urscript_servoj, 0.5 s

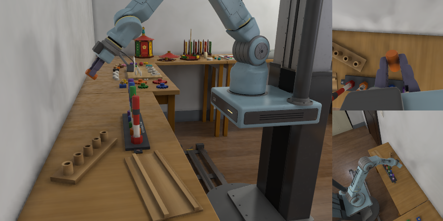R joints -16 34 -3 103 -29 4 25, 675 139 195, 63 9 -77, 24 -97 8, 19. Torso joints 493. Base. Camera 596 1098 361, -16 -94 -30, -99 17 0
servoj([-0.2813, 0.6018, -0.0569, 1.7994, -0.5056, 0.0730, 0.4287])
rq_move(186)
set_torso([0.493])
set_base([0.000, 0.000, 0.0000])

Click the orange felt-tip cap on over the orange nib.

servoj([-0.7298, 0.5304, -0.4494, 2.1462, 0.1160, -0.6596, 0.4136])
rq_move(255)
set_base([0.000, 0.000, -0.0002])
